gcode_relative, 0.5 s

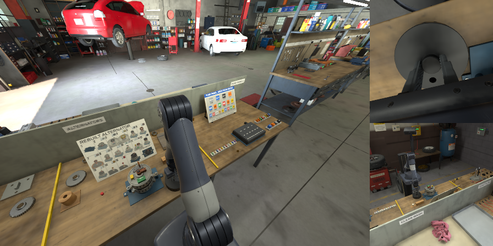R 389 -32 51, -1 0 -100, -5 100 0, 33. Base. Camera 15 111 821, 67 -39 -63, -50 -87 0

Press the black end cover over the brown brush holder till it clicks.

G91 G1 X0.7 Y0.5 Z32.9 A0.0 B0.0 C0.0 S0.0
